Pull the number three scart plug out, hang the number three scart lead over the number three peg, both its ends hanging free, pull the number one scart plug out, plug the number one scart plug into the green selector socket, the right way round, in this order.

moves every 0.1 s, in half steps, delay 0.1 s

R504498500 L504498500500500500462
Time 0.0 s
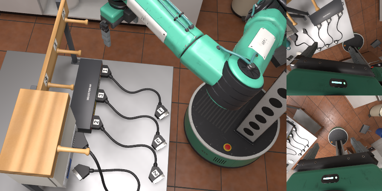C563 R560668527500600500565500576110e641629573 L490690400499600500565501576110e557651336

L503508499501498503500
L500524500501494505500
L497552501504488509500
L496582500505482515500
L491600499507478519500
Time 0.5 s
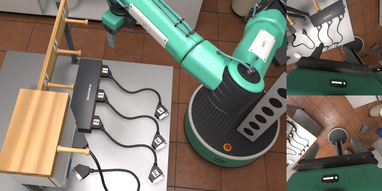C563 R560668527500600500565500576110e641629573 L489702400492600502558503581072e559654333

L491606499509476520500
L491608499509474520500
L491608499508474521500
L490608497508476521500
L490608497508476521500
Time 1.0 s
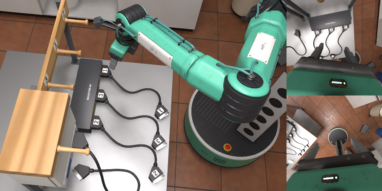C563 R561668527500600500565500576110e641629573 L485731399473596506537505593072e562656331

L490610497508474521500
L490608497509474520500
L489608498509476520500
L488608497509476520500
L482604499506480518500
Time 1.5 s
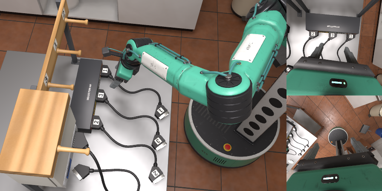C563 R560668527500600500565500576110e641629573 L481761399456589505515501599072e554664332

L472598500504486512500
L471580501502492508500
L476554502
L486526501
hold
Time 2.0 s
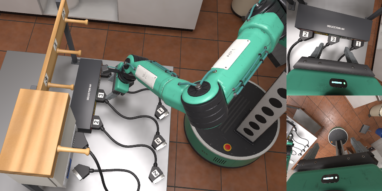C563 R560668527500600500565500576110e641629573 L474780399450586504508500600072e545678335

L503498499
hold
hold
hold
hold
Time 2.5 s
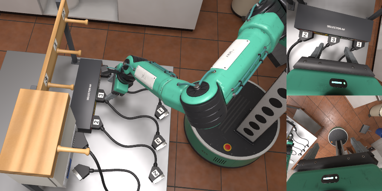C563 R560668527500600500565500576110e641629573 L474780399450586504508500600072e545678335

hold
L504494500
hold
hold
hold
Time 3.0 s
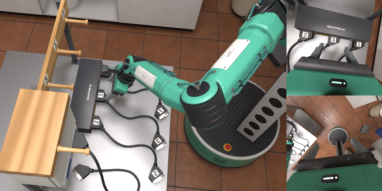C563 R561668527500600500565500576110e641629573 L475780399450586504508500600072e545677335

L497508501500500500494
L491520499
L479538499
L472552500498502499500
L471554501
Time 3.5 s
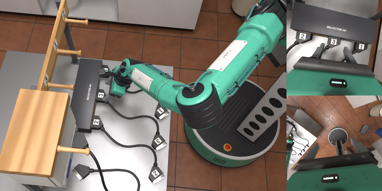C563 R561668527500600500565500576110e641629573 L471786399450587504508500600066e543681336

L476546502
L486528501
L495514501
hold
hold
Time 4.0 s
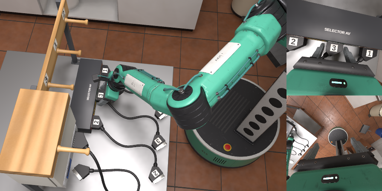C563 R561668527500600500565500576110e641629573 L466795399450587504509501600066e539691340

L501498498500500500460
L501498498500500500460
L503498499500500500460
L503498499500500500490
L503498499500500500490
L503498499500500500490
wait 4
L507496500
L514496499
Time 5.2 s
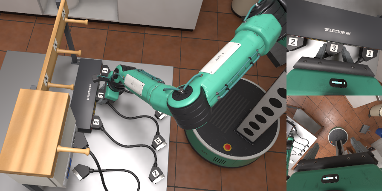C563 R560668527500600500565500576110e641629573 L466795399451587504509501600051e539691340

L524496498
L536496498
L542496497
R512496500 L539498498
L519502500
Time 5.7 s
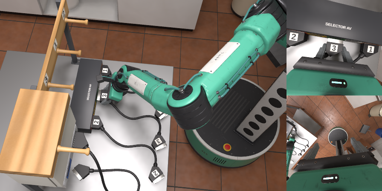C563 R560668527500600500565500576110e641629573 L470795398450587504508501600051e540688339

L504514500
L497520501
L500516500
R505498499 L504506500
hold
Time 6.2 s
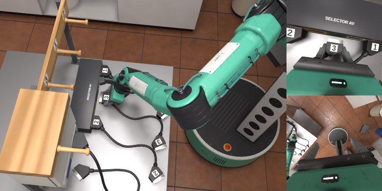C563 R560668527500600500565500576110e641629573 L471799398451587504509501600051e539690339

L504496500
hold
L502498501502500501512
hold
L503498499500500500500
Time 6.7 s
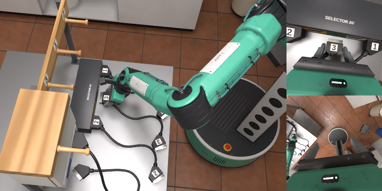C563 R560668527500600500565500576110e641629573 L471799398450587504509500600063e539690339

hold
hold
hold
L510484499
L521470496
L533458487500500493500
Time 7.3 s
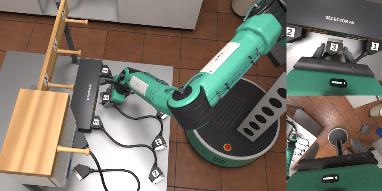C563 R560668527500600500565500576110e641629573 L472798398451587504509500600063e540687338

L544454477498502485476
L549464464497504475500
L553478455496506467500
L553486450495506462500
L553486448495506462500e515472495
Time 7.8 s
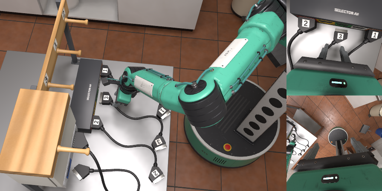C563 R561668527500600500565500576110e641629573 L484789390469595503512501599039e546673336

L552488449495504462500
L548486455496504465500
L539490467498504473500
L525492478499502483500
L513496489
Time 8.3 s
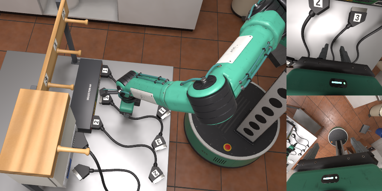C563 R561668527500600500565500576110e641629573 L495787378498600500516500599039e549668335

hold
hold
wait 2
L503514499500508500490
L503534499500514500500
L502552501500516500500
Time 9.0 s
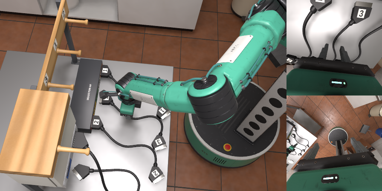C563 R561668527500600500565500576110e641629573 L496789377500600500520500598029e547671335

L502558501499518502500
L503546499499512502500
L503526499
L503508499
hold
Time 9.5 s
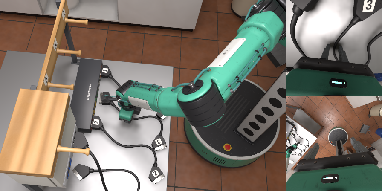C563 R560668527500600500565500576110e641629573 L496801377500600500529500596029e544678336

hold
L502498501500500500470
hold
hold
hold
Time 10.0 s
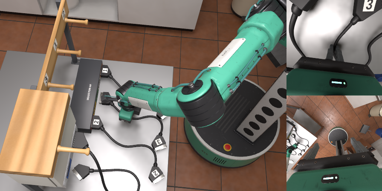C563 R561668527500600500565500576110e641629573 L496801377500600500529500596008e544678336

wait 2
L503488499500502500500
L503474499
L503454499499504502500
L503436499497506501500
L503416499496510502500
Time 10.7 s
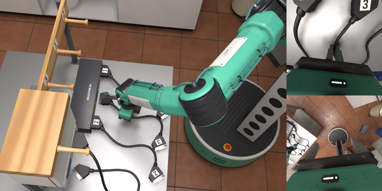C563 R560668527500600500565500576110e641629573 L496794377500600499531501595008e547672335

L500400500496512502500
L500390500496512502500
L498388499496512502500
L495394497496516502500
L489402496495522504500
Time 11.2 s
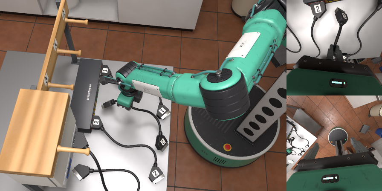C563 R561668527500600500565500576110e641629573 L495767377497600495542506591008e557656334

L483412494492526505500
L479422492492530505500
L475430492490532505500
L470432489489536507500
L468434490489536507500
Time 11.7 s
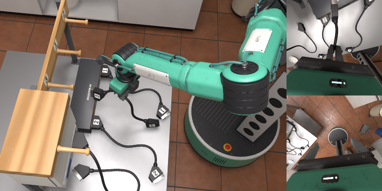C563 R560668527500600500565500576110e641629573 L489746375491599489564514576008e563650333

L468434490490536508500
L468434490490536508500
L465434488489536507500
L456436488489536507500
L447440487490534508500
